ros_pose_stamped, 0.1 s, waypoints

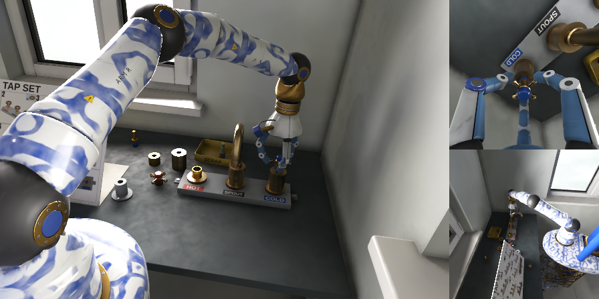R 611 -181 121, -1 0 -100, 86 50 -1, 39, tips 0 -28 146, 24 13 145, -24 14 146. Base. Camera -78 -299 564, 79 32 -52, 40 -91 6
pose: {position: {x: 0.6113, y: -0.1808, z: 0.1214}, orientation: {x: -0.498, y: -0.867, z: 0.003, w: 0.003}}
gripper: {position: 0.0394}
thumb: {thumb_x: 0.0000, thumb_y: -0.0281, thumb_z: 0.1455}
index: {index_x: 0.0243, index_y: 0.0132, index_z: 0.1452}
middle: {middle_x: -0.0238, middle_y: 0.0138, middle_z: 0.1456}
base: {forward: 0.0000, left: 0.0000, turn_left: 0.000}

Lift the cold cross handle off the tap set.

pose: {position: {x: 0.6068, y: -0.1842, z: 0.1506}, orientation: {x: -0.498, y: -0.867, z: 0.003, w: 0.003}}
gripper: {position: 0.0245}
thumb: {thumb_x: 0.0000, thumb_y: -0.0088, thumb_z: 0.1375}
index: {index_x: 0.0005, index_y: 0.0007, index_z: 0.1334}
middle: {middle_x: 0.0000, middle_y: -0.0002, middle_z: 0.1329}
base: {forward: 0.0000, left: 0.0001, turn_left: 0.000}
